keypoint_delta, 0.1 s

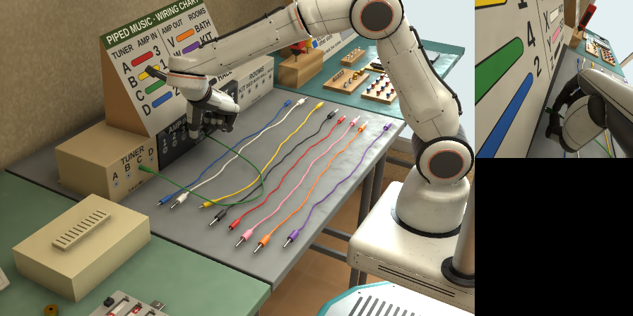R -90 758 1339, -16 98 11, 56 0 83, 0, tips 24 60 153, 26 85 155, 9 64 89, -14 61 79, -32 60 73. Base. Camera 800, 0 52 85, 100 0 0

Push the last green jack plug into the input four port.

R495500503t504521488i503480490m500500500r500500500l500500500 B500500500
